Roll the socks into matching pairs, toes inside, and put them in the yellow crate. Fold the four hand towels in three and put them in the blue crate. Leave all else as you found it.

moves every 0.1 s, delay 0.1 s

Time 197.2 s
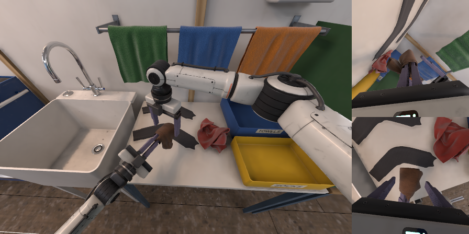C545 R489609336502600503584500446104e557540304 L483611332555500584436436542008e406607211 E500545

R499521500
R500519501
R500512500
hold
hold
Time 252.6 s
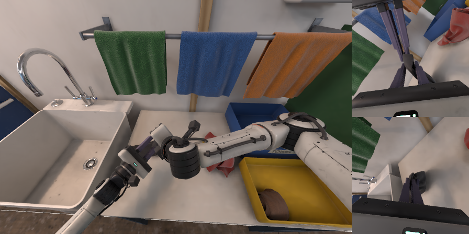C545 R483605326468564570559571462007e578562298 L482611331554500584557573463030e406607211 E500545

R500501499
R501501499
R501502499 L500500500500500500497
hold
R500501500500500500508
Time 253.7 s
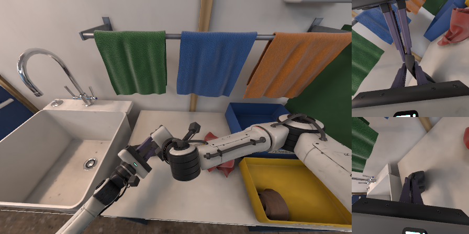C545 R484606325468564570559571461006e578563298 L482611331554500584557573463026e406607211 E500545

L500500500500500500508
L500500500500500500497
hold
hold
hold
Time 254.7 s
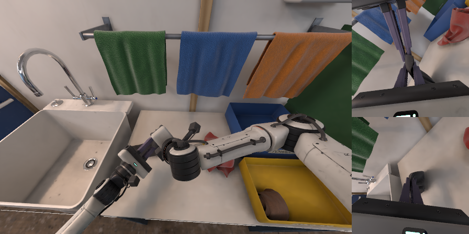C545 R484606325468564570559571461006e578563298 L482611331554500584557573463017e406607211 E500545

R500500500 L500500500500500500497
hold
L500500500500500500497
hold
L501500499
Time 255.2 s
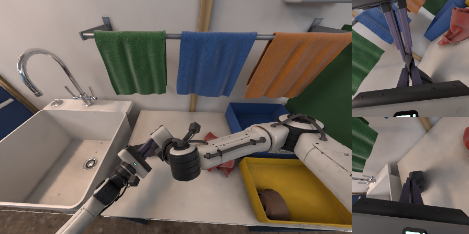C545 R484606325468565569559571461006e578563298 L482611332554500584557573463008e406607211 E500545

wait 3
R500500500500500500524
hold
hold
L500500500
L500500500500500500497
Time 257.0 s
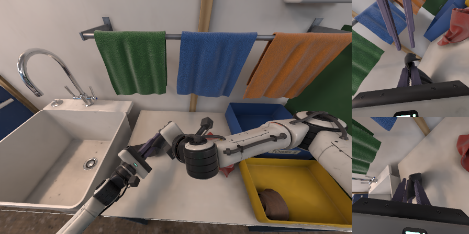C545 R492600324466566567560570461030e585560297 L483612331554500584557573463007e407607211 E500545

R522491516490492502500
R522491517490492502500
R522491517491492501500
R523492517491492501500
R523492516490492502500
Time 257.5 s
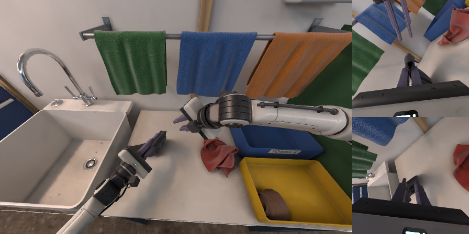C545 R504595333456576548564564458030e606550289 L483611331554500584557573463007e406607211 E500545

R517493512492493502500
R507496506
hold
hold
hold
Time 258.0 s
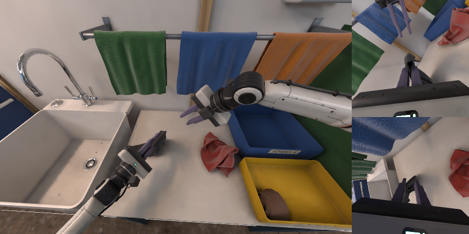C545 R510592338451579537566562458030e612546284 L483611331554500584557573463007e407607211 E500545

hold
hold
R500501499
hold
R500500499
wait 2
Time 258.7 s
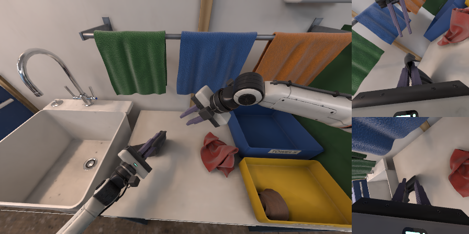C545 R510593337451579538566562458030e612546284 L483611331554500584557573463007e407607211 E500545

L500500500508500512500
L500500500516500524500
L500500500519500528500
L500500501519500528500
L500500500518500528500
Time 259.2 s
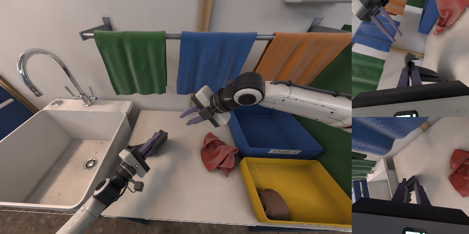C545 R510592337451579538566562458030e612546284 L483612331554500584527595483007e407607211 E500545

L500499500518500528500
L500499500519500528500
L500500500519500528500
L500501500518500528500
L499500500518500527500
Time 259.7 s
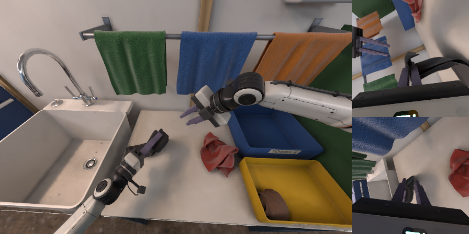C545 R510592337451579538566562458030e612546284 L483611331555500584478596514006e406607211 E500545

L500499500519500527500
L500500500519500528500
L500500500518500528500
L500500500518500527500
L500500500518500527500
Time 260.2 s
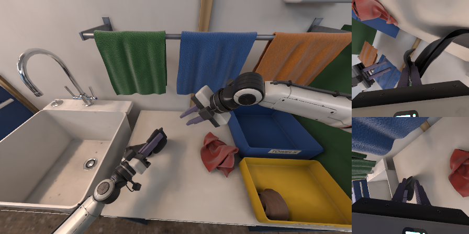C545 R510592337451579538566562458030e612546284 L483611331554500584430555545006e406607211 E500545

R500500500 L500500500518500528500
L500500500518500528500e500500500
L500500500519500528500
L500500500519500528500e499500501
L500500500518500527500
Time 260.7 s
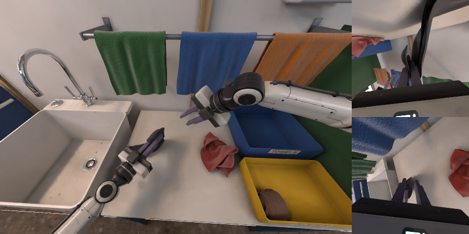C545 R510593338451579538566562458030e612546284 L482612331554500584416493554006e406607211 E500545

L500500500518500527500
L500499500519500528500
L500500500518500528500
L500500500518500528500
L500500500518500528500
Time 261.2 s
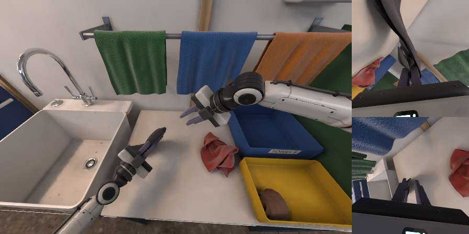C545 R510592337451579538566562458030e612546284 L483611331554500584433439543006e407607211 E500545

L500500500518500527500
L500500500518500527500
L500500500517500526500
L500500500511500516500
hold
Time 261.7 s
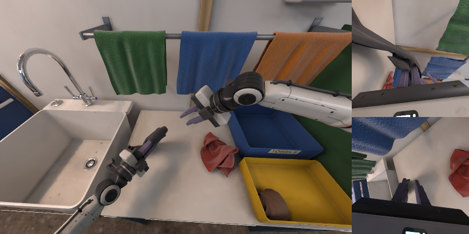C545 R510592337451579538566562458030e612546284 L482611331554500584480403513006e407607211 E500545

hold
hold
hold
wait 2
L500500500508500512500
L500500500516500525500
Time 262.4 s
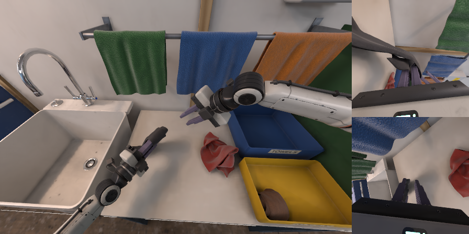C545 R510592337451579538566562458030e612546284 L482611331554500584484402510006e406607211 E500545

L500500500518500528500
L500500500518500528500
L500500500519500528500
L500499500519500528500
L500500500518500528500
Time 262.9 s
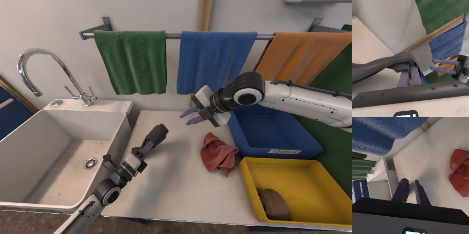C545 R510592337451579538566562458030e612546284 L482611331554500584537410475006e406607211 E500545

L500500500518500528500
L500500500518500528500
L500500500519500527500
L500499500519500527500
L501500500518499528500
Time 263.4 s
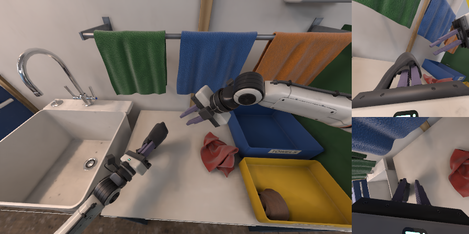C545 R510592337451579538566562458030e612546284 L482611331555499584575456451006e406607211 E500545

L500500500518499528500
L500500500518500528500
L500500500518500528500
L500500500519500527500
L500500500519500527500
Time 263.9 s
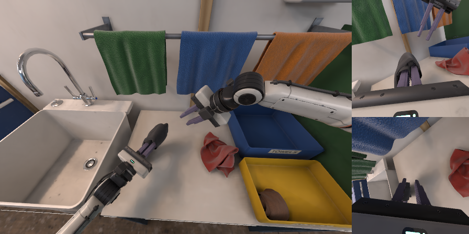C545 R510592337451579538566562458030e612546284 L483611331554500584582520447006e407607211 E500545

L500500500518500528500
L500500500518500528500
L500500500517500526500
L500500500510500516500
hold
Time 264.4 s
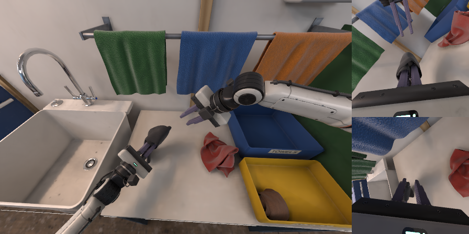C545 R510592337451579538566562458030e612546284 L482611332554500584558572462006e406607211 E500545

hold
hold
hold
hold
hold
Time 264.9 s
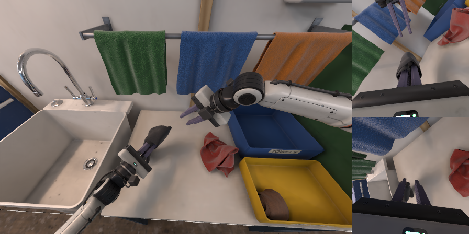C545 R510592337451579538566562458030e612546284 L482611332554500584557573463006e406607211 E500545

hold
hold
hold
hold
L501498500501506502500
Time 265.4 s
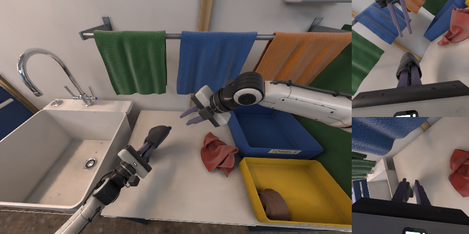C545 R510592337451579538566562458030e612546284 L482611332554500584557573463006e406607211 E500545

L501496500502511505500
L500496500502511506500
L500496500501509507500
L501495500500508507500
L501495500500508507500
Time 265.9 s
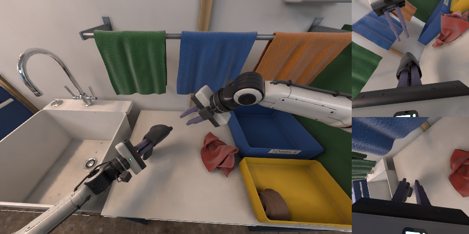C545 R510592337451579538566562458030e612546284 L483609332566503575545579457006e392599222 E500545

L501496500501507507500
L501496500501507507500
L501495500500507508500
L500495500499507508500
L500496500499507508500
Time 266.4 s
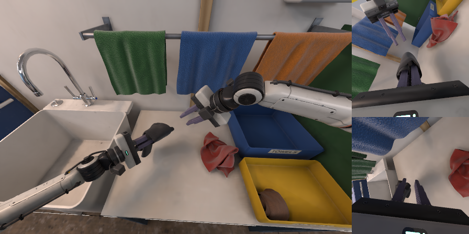C545 R510592337451579538566562458030e612546284 L484607332575513565527584453006e380585236 E500545

L501496500500507508500
L501495500499507508500
L501495500499506509500
L500496500499506509500
L500496500500507509500
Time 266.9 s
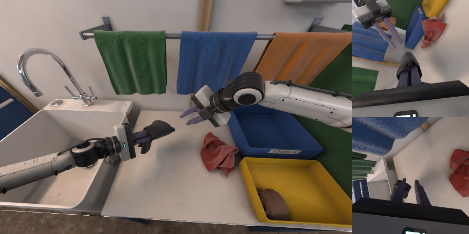C545 R510592337451579538566562458030e612546284 L484604332579527555506586449006e373566251 E500545

L499497500510508512500
L499500501521509516500
L500500500526511517500
L500499500527512516500
L500500500527511516500
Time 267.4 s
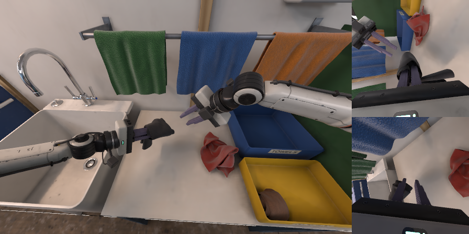C545 R510592337451579538566562458030e612546284 L484603332580533551478594474006e372554258 E500545

L500500500527510517500
L501500500527511517500
L501500500527511516500
L500500500527511516500
L500500500527511517500
